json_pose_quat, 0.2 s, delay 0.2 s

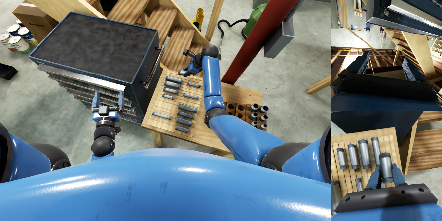R 657 -125 911, 23 37 -90, 95 -29 13, 32. L 398 244 1078, 99 9 -5, -9 100 0, 94. Base. Head 0 66. Camera 90 0 1601, 41 0 -91, 0 -100 0
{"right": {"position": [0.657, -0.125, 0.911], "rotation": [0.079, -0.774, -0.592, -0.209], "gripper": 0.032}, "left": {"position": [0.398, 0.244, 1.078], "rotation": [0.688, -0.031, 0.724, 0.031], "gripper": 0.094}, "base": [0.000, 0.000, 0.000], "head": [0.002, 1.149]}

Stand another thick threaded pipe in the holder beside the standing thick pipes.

{"right": {"position": [0.582, -0.214, 0.937], "rotation": [-0.089, -0.778, -0.614, -0.103], "gripper": 0.022}, "left": {"position": [0.397, 0.244, 1.078]}}
